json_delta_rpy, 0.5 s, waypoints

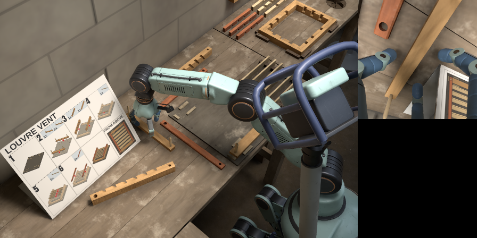R 592 197 48, -1 0 -100, 8 100 -1, 67, tips 0 -42 147, 36 20 146, -36 21 147. Base. Camera -83 853 1260, 39 -49 -78, -78 -63 0

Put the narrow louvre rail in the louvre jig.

{"arm": {"position": {"x": 1.8, "y": 4.2, "z": -5.6}, "rotation": {"roll": 0.4, "pitch": -0.3, "yaw": 0.6}, "grip": 0.43, "thumb": {"thumb_x": 0.0, "thumb_y": 4.0, "thumb_z": 0.0}, "index": {"index_x": -3.0, "index_y": -2.0, "index_z": 1.0}, "middle": {"middle_x": 3.0, "middle_y": -2.0, "middle_z": 0.0}}}
